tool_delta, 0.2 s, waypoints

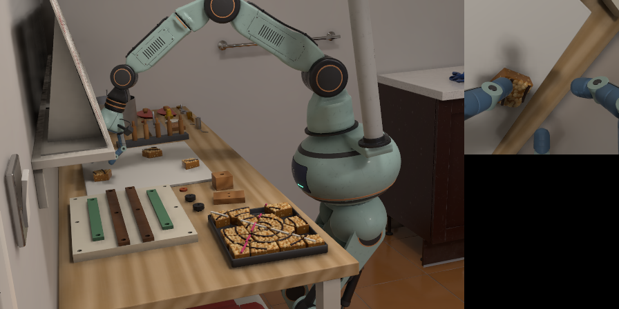R -425 477 1685, -39 91 -11, -87 -41 -30, 65, tips 0 -41 147, 35 20 146, -35 20 146. Base. Camera 1418, -2 28 96, 100 6 0

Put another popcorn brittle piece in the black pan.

R471515512496500514501t500500500i500499500m500500500 B500500500
